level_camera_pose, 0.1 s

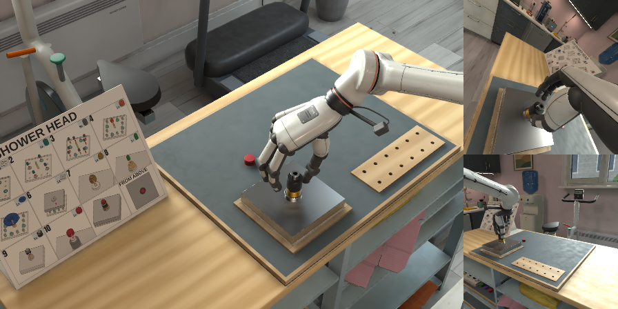R 129 1031 997, -12 99 -4, -95 -13 -29, 51, tips 20 28 177, 34 100 178, 9 101 178, -14 57 94, -30 55 85. Base. Camera 2008, 0 69 72, 100 0 0
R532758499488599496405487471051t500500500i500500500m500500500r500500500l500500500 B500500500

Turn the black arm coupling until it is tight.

R531758494487599497405487471036t501505500
